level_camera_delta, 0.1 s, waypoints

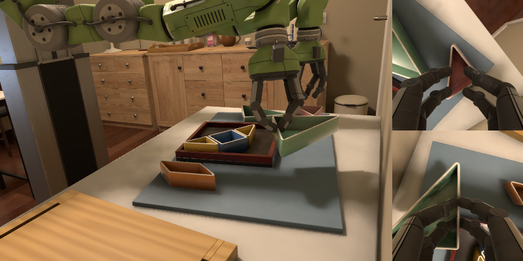R 137 204 568, -1 95 -30, -100 1 7, 0, tips 18 -5 145, 18 8 145, -18 7 145, -18 -6 145. L 303 229 899, -1 100 0, 96 1 27, 16, tips 19 16 147, 18 -16 147, -18 -16 147, -18 16 147. Base. Camera 318, -3 33 94, 100 9 0

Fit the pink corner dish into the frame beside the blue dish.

R486500534500545499500t500531478i500458466m500458465r500543463 L513501511500456500499t500500500i500500500m500499500r500500500 B500500500
